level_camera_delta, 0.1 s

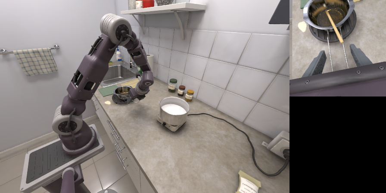R -75 431 602, -35 80 48, 81 0 59, 66. Camera 495, 0 56 83, 100 0 0

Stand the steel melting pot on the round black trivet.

R517461477500500500500
